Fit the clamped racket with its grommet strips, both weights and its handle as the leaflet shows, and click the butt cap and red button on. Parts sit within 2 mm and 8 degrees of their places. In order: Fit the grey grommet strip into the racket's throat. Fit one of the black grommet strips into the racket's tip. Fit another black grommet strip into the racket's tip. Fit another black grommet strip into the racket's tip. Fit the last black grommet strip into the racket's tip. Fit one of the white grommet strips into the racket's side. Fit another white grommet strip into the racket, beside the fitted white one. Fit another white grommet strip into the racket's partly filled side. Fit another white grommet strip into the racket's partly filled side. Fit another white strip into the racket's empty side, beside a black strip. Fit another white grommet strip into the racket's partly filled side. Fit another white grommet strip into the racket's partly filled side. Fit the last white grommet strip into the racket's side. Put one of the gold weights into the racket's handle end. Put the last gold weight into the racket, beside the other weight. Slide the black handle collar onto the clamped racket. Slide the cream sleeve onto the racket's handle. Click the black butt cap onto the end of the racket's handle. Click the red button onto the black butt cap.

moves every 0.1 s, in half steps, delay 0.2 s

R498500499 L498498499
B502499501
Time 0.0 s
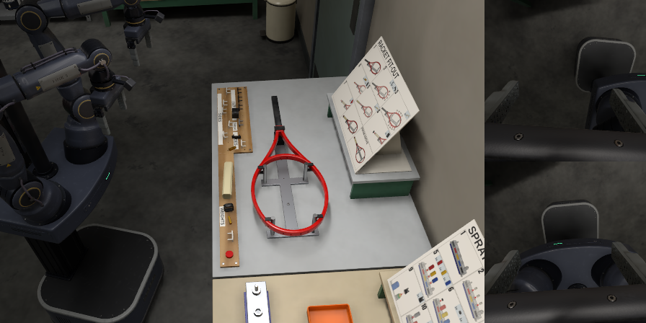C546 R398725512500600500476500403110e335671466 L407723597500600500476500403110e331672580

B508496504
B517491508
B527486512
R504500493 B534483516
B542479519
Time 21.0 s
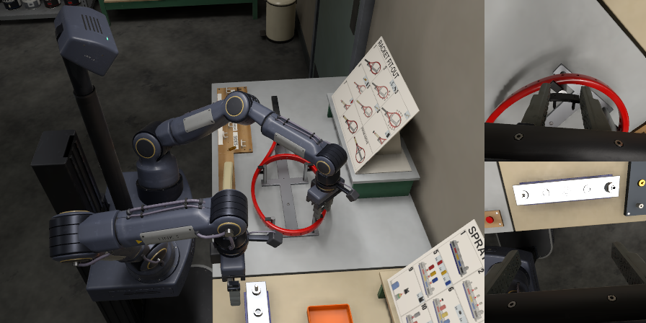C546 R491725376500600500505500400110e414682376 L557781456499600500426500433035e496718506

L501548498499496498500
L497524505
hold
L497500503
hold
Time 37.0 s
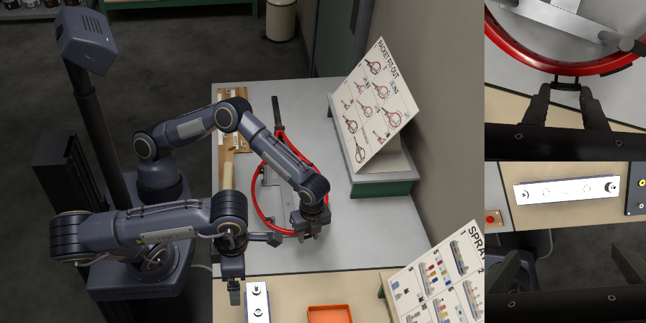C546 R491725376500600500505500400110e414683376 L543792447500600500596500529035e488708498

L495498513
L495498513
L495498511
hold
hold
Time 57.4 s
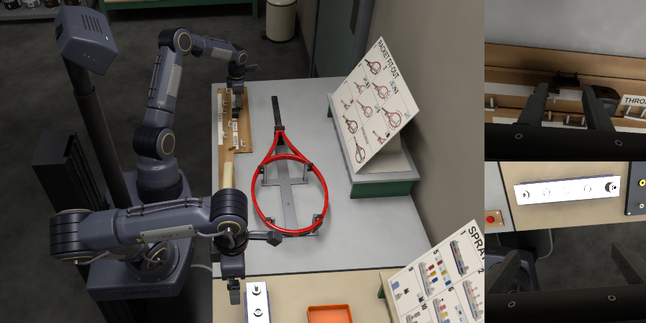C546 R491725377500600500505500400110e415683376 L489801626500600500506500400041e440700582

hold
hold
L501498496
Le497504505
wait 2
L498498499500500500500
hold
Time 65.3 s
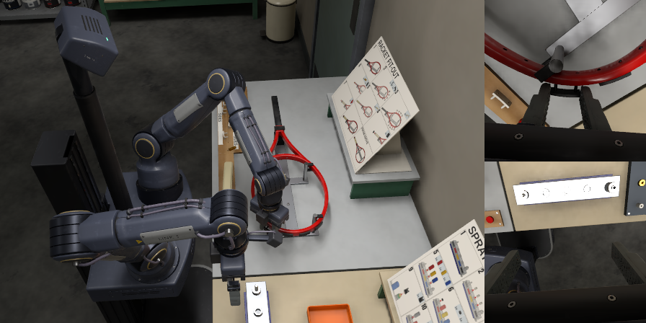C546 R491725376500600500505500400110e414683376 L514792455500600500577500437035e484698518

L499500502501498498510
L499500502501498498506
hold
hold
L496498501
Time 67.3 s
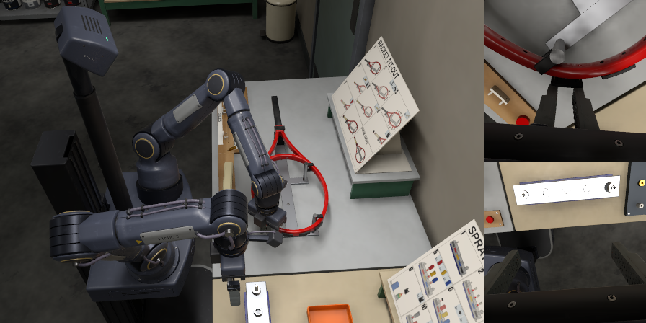C546 R491725376500600500505500400110e414683376 L513793453501600500578499437018e483697516

L506498510
hold
L500500506
hold
hold
L496490501
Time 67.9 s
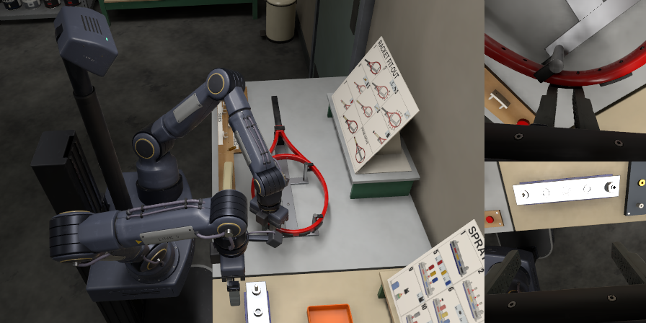C546 R491725376500600500505500400110e414683376 L514793454500600499578499437018e484697517

L487478495502502501500
L469478494500516500500
L449492499500536500526
L437512512500552500500e495494519
L431524519500562500500e500500523
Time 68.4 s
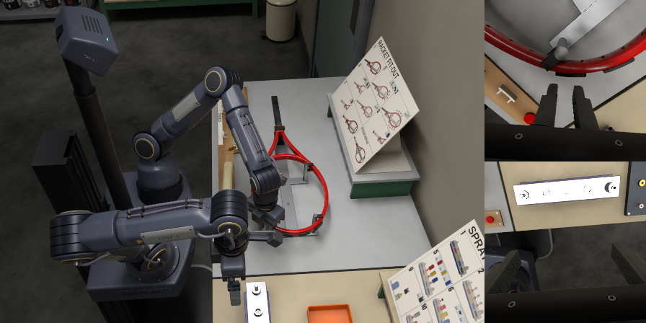C546 R491725376500600500506500400110e414683376 L508790453500600500569500428018e481695518

L429534525500566500500e503502521
L431536527500566500500e502504517
L440532526500558500500e503504513
L451528520500548500500e506506508
L469518515500532500500
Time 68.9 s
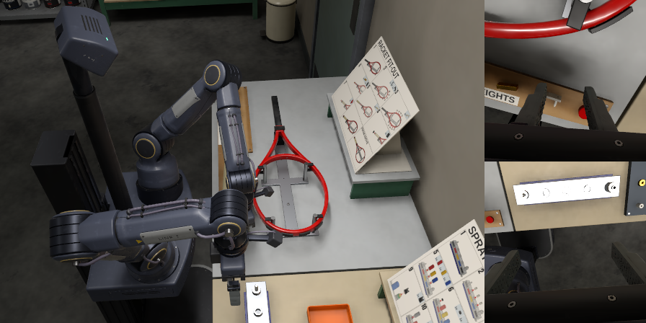C546 R491725376500600500505500400110e414683376 L491798459500600500519500402044e481695523

L486508507
hold
hold
L498500501
L497514503
L497528503500502500500
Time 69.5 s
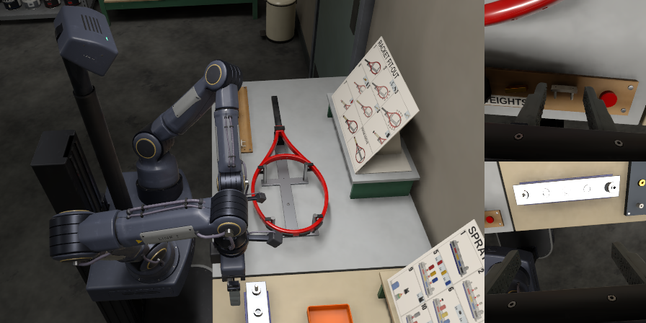C546 R491725376500600500505500400110e414682376 L487801461500600500505500400044e482696524

L498530501
L499522502
L498510501
hold
hold
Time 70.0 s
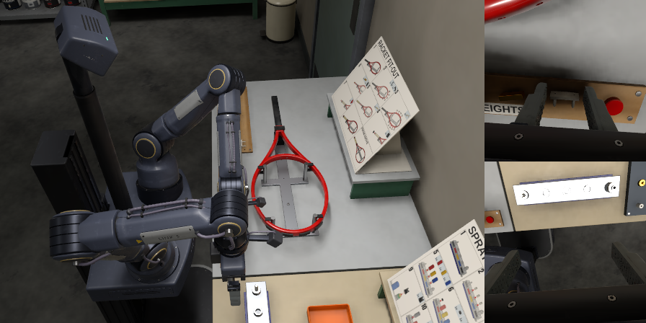C546 R491725376500600500505500400110e414682376 L487807461500600500505500400044e484698521

L499500502500500500460
L499500502500500500460
L499500502500500500460
hold
L498498501500500500490
L498498501500500500490
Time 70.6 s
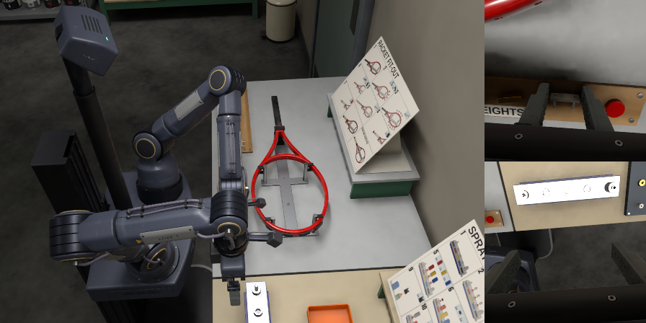C546 R491725376500600500505500400110e414682376 L487807461500600500504500400035e485698521

L498498501500500500490
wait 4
L499472502
L503440503
L524412504500506500500e473476540
L548400506500512500500e478484546
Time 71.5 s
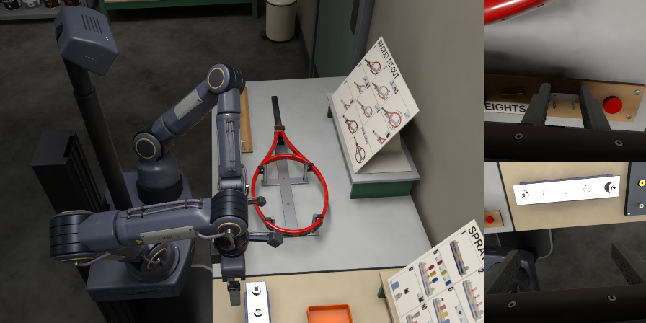C546 R491725376500600500505500400110e414682376 L487801461500600500505500400035e482695524

L578406510500516500500e490496539
L600424512500516500500e506510524
L619442513500516500500e522524510
L626458515500516500500e532534498
L630474516501516498500e540542488
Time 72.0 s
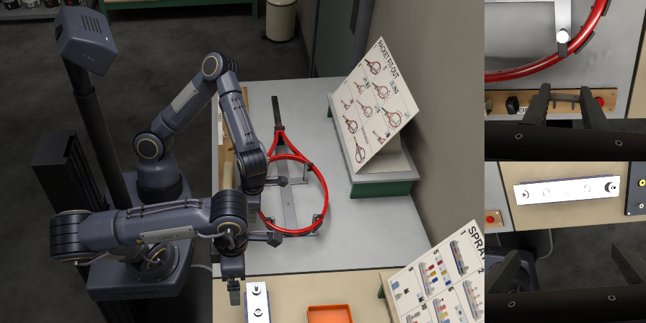C546 R491725376500600500505500400110e414683376 L509779463500600500492499400035e481696532

L632484516501516498500
L634496517501516498500
L634506517501516498500
L630518516501516498500
L623528514501514498500
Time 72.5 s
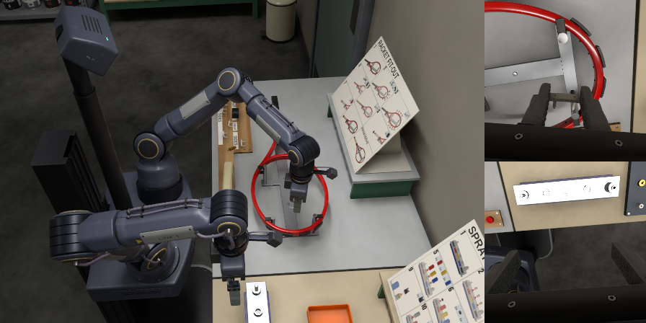C546 R491725376500600500505500400110e414683376 L544776467499600499477499403035e492709525

L606544513501514496500
L585558514501512496500
L547560510501508498500
L515552506501504498500
L499530504
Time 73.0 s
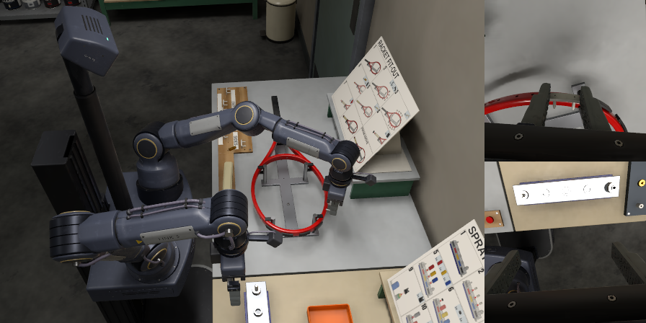C546 R491725376500600500505500400110e414683376 L568788470499600500467499406035e501728511

hold
hold
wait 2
L498500501
hold
L498500501
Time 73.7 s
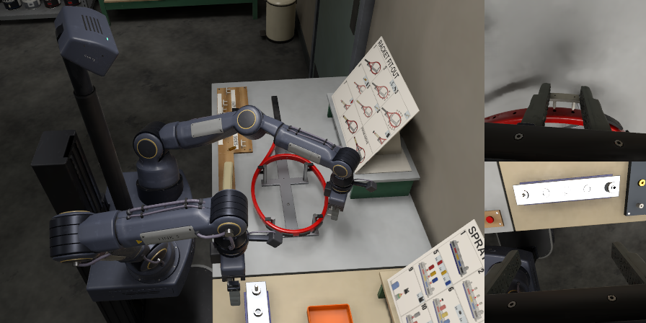C546 R491725376500600500505500400110e414683376 L568792470500600500466500406035e502729512

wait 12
Le501508502
L495498503
L491498502
L489496503
L488498505
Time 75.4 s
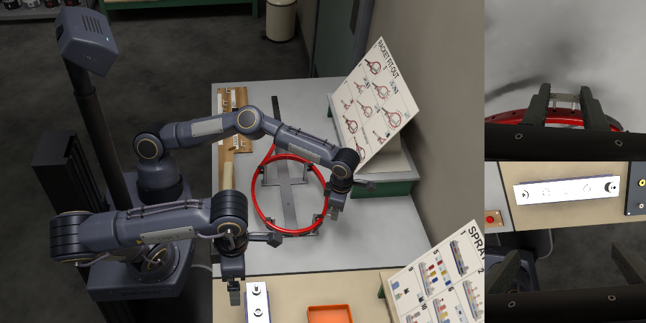C546 R491725376500600500505500400110e414683376 L568792470500600500466500406035e502729513

L488498507
L486498507
L486498507
L486498507
L486498507
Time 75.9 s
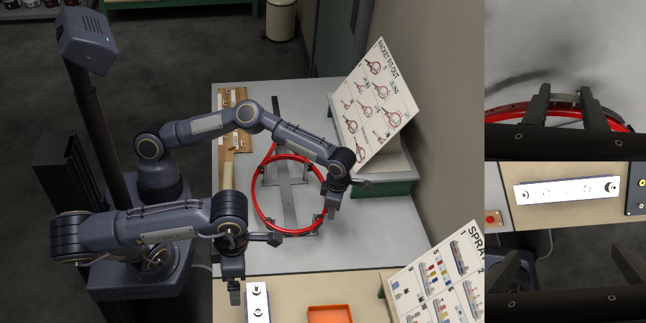C546 R491725376500600500505500400110e414683376 L565792471500600500466500406035e501727517

L488498505
hold
hold
hold
L498498501500500500500
hold
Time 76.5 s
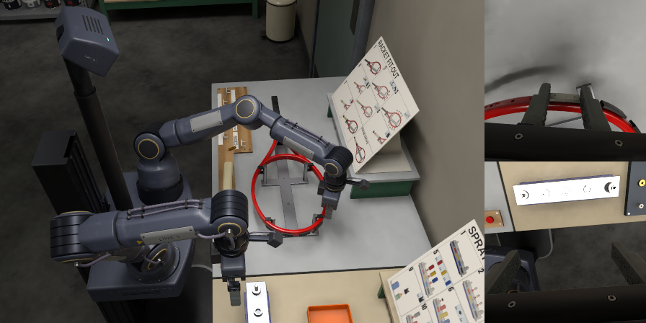C546 R491725376500600500505500400110e414683376 L564792472501600499466500406035e500725519

hold
hold
L497498503500500500510
L497498503500500500506
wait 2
L498498501
